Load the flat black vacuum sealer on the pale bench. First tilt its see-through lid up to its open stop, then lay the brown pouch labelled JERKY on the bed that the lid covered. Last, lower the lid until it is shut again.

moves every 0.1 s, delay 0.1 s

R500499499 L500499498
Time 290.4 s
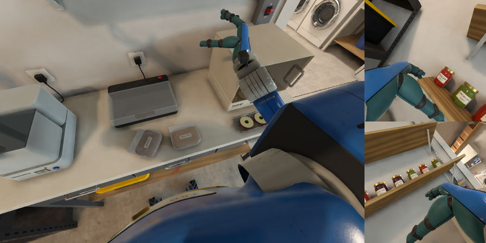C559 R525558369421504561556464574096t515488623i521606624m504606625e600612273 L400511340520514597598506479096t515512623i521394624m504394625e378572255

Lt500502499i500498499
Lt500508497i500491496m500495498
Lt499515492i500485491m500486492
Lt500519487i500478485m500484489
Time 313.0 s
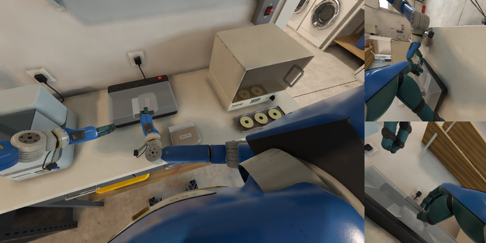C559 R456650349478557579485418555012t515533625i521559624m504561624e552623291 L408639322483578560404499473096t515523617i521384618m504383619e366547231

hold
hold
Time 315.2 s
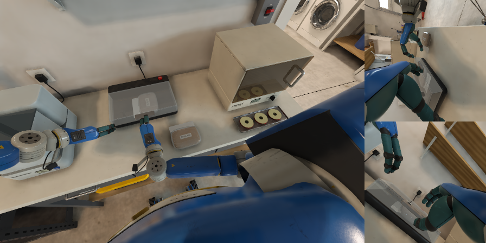C559 R461643330480566572482425564044t515517624i521576625m504576625e560626283 L408639322483578560404499474096t515523617i521384618m504383619e366548232

hold
hold
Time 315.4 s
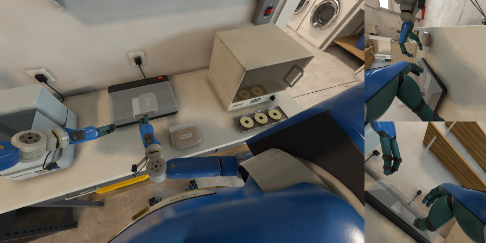C559 R461642330480567571482426565044t515517624i521576625m504576625e560626282 L408640322483578560404499473096t515523617i521384618m504383619e367548231

R502499499
hold
hold
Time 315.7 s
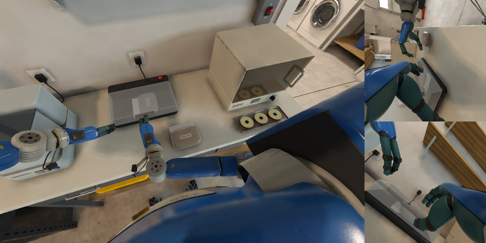C559 R461642330480567572482426564044t515517624i521576625m504576625e560626282 L408640322483578560404499473096t515523617i521384618m504383619e367548231

R502499500
R502500500
hold
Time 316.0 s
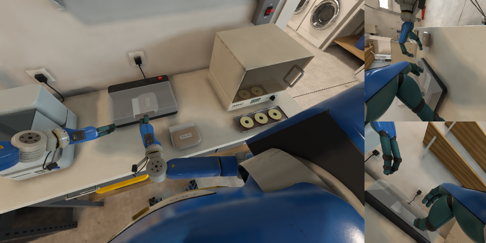C559 R461643330480567572482426564044t515517624i521576625m504576625e560626282 L408640322483578560404499474096t515523617i521384618m504383619e367548231

hold
hold
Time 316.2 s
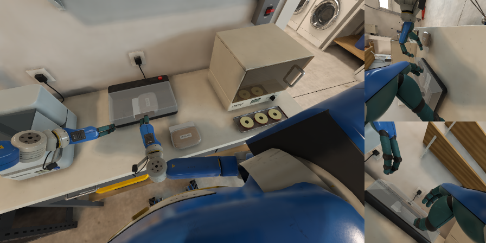C559 R461643330480567572482426564044t515517624i521576625m504576625e560626282 L408640322483578560404499474096t515523617i521384618m504383619e367548231

hold
hold
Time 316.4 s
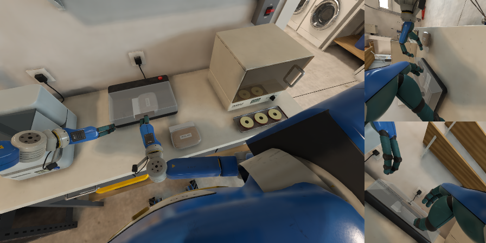C559 R461643330480567572482426564044t515517624i521576625m504576625e560626282 L408640322483578560404499474096t515523617i521384618m504383619e367548231

hold
hold
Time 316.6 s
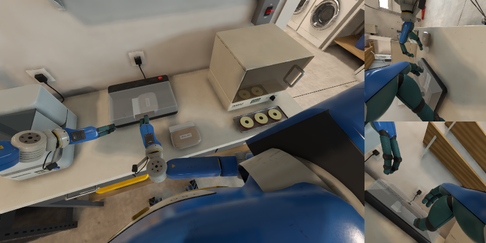C559 R461643330480567572482426564044t515517624i521576625m504576625e560626282 L408640322483578560404499473096t515523617i521384618m504383619e367548231

hold
hold
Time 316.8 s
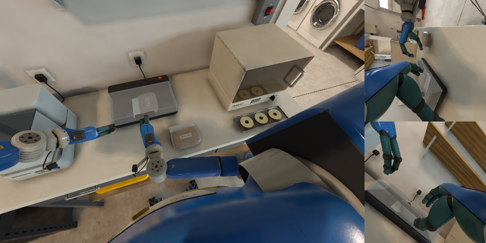C559 R461643330480567572482426564044t515517624i521576625m504576625e560626282 L408640322483578560404499473096t515523617i521384618m504383619e367548231

done
